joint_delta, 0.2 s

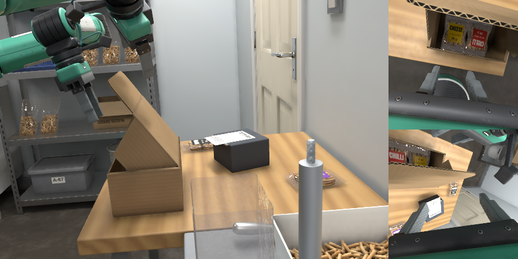R joints 109 32 -90 90 -54 64 32, 609 -3 1092, 1 64 -77, -43 70 57, 97. L joints 102 27 -88 120 86 -91 94, 493 39 965, 30 -2 -95, 2 -100 3, 51. Torso joints 514. Base. Camera 700 -820 1146, 2 96 -26, 100 -4 -7

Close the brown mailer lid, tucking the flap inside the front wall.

R438459517400550575385500 L499448523399599471444500 B500500500
